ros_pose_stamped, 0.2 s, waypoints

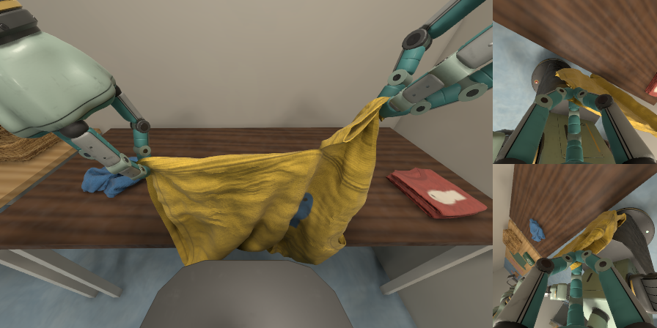R 291 -163 1231, 28 44 -85, -89 -21 -40, 0, tips 0 -4 147, 6 3 148, -7 8 148. L 291 154 1140, 20 -20 -96, 84 -47 27, 0, tips 0 5 148, 6 -7 148, -9 -7 148. Base. Head 0 40. Camera 108 0 1293, 76 0 -65, 0 -100 0
right_pose: {position: {x: 0.2911, y: -0.1629, z: 1.2310}, orientation: {x: -0.778, y: 0.568, z: 0.018, w: 0.269}}
right_gripper: {position: 0.0000}
right_thumb: {thumb_x: 0.0000, thumb_y: -0.0043, thumb_z: 0.1469}
right_index: {index_x: 0.0062, index_y: 0.0033, index_z: 0.1485}
right_middle: {middle_x: -0.0072, middle_y: 0.0078, middle_z: 0.1483}
left_pose: {position: {x: 0.2908, y: 0.1545, z: 1.1402}, orientation: {x: 0.857, y: 0.496, z: 0.035, w: 0.138}}
left_gripper: {position: 0.0002}
left_thumb: {thumb_x: 0.0000, thumb_y: 0.0049, thumb_z: 0.1478}
left_index: {index_x: 0.0056, index_y: -0.0066, index_z: 0.1478}
left_middle: {middle_x: -0.0085, middle_y: -0.0066, middle_z: 0.1484}
base: {forward: 0.0000, left: 0.0000, turn_left: 0.000}
head: {pan: 0.000, tilt: 0.699}

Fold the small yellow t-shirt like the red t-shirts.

right_pose: {position: {x: 0.3001, y: -0.1624, z: 1.1872}, orientation: {x: -0.781, y: 0.570, z: 0.018, w: 0.253}}
right_gripper: {position: 0.0531}
right_thumb: {thumb_x: 0.0000, thumb_y: 0.0282, thumb_z: 0.1210}
right_index: {index_x: -0.0341, index_y: -0.0190, index_z: 0.1058}
right_middle: {middle_x: 0.0316, middle_y: -0.0181, middle_z: 0.1074}
left_pose: {position: {x: 0.2942, y: 0.1555, z: 1.0952}, orientation: {x: 0.857, y: 0.497, z: 0.028, w: 0.133}}
left_gripper: {position: 0.0523}
left_thumb: {thumb_x: 0.0000, thumb_y: -0.0295, thumb_z: 0.1206}
left_index: {index_x: -0.0312, index_y: 0.0176, index_z: 0.1077}
left_middle: {middle_x: 0.0321, middle_y: 0.0183, middle_z: 0.1073}
